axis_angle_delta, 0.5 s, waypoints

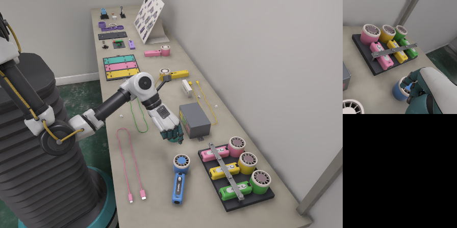R 402 -453 100, 10 1 -100, 14 -99 0, 52, tips 15 1 124, 15 92 125, 6 43 74, -10 40 66, -22 39 60. Base. Camera 20 -916 729, 48 58 -66, 78 -63 1

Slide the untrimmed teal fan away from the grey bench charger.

position: 0.9 0.8 0.1; rotation: 0.07 0.07 1.00 2.0; gripper: 4.6; thumb: 0.0 0.6 0.1; index: 0.0 -0.7 0.1; middle: 0.0 0.0 0.0; ring: 0.0 0.0 0.0; little: 0.1 0.0 0.0
